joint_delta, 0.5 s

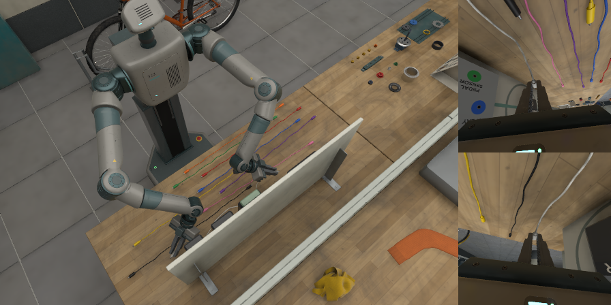R joints 84 31 -120 82 -126 88 -42, 703 -405 907, 21 -68 -71, 96 29 0, 12. L joints 90 11 -127 84 -115 90 -32, 689 210 922, 29 64 -71, -91 41 0, 12. Torso joints 816. Base. Camera 1099 -351 2341, -39 28 -88, 62 79 -3

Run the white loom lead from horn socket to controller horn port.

R583565477677439492437488 L563497489641413455432488 B500500500
